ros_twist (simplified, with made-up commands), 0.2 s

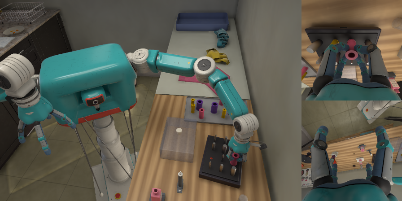R 467 -136 485, 0 0 -100, 0 100 0, 126, tips 0 -73 123, 72 0 123, 0 72 123, -72 0 123. L 538 527 103, -1 0 -100, 99 11 -1, 21, tips 0 17 122, 17 0 122, 0 -18 122, -17 0 122. Base. Camera 989 54 969, -73 19 -66, 31 95 -8

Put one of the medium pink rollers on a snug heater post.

right_twist: {linear: {x: 0.000, y: 0.000, z: 0.000}, angular: {x: 0.00, y: 0.00, z: 0.00}}
right_gripper: {position: 0.126}
right_thumb: {thumb_x: 0.000, thumb_y: 0.000, thumb_z: 0.000}
right_index: {index_x: 0.000, index_y: 0.000, index_z: 0.000}
right_middle: {middle_x: 0.000, middle_y: 0.000, middle_z: 0.000}
right_ring: {ring_x: 0.000, ring_y: 0.000, ring_z: 0.000}
left_twist: {linear: {x: -0.004, y: 0.002, z: -0.059}, angular: {x: 0.00, y: 0.00, z: 0.00}}
left_gripper: {position: 0.006}
left_thumb: {thumb_x: 0.000, thumb_y: 0.000, thumb_z: 0.000}
left_index: {index_x: 0.000, index_y: 0.000, index_z: 0.000}
left_middle: {middle_x: 0.000, middle_y: 0.000, middle_z: 0.000}
left_ring: {ring_x: 0.000, ring_y: 0.000, ring_z: 0.000}
cmd_vel: {linear: {x: 0.000, y: 0.000}, angular: {z: 0.00}}
